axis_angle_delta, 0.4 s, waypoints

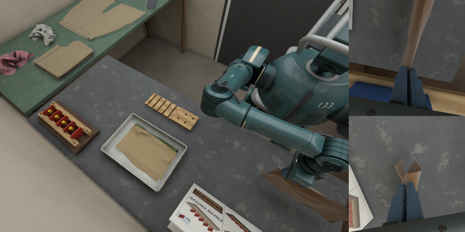R 352 66 977, 0 0 -100, -100 0 0, 3. L 356 264 980, 1 0 -100, -100 0 -1, 3. Base. Camera 645 -152 1576, -38 -31 -87, -57 82 -4

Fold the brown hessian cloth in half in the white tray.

right position: 0.0 0.0 2.4; rotation: -0.64 0.76 0.07 0.4; gripper: 0.5
left position: 0.0 0.0 2.4; rotation: 0.64 0.75 0.17 0.1; gripper: 0.6
base: 0.0 0.0 0.0
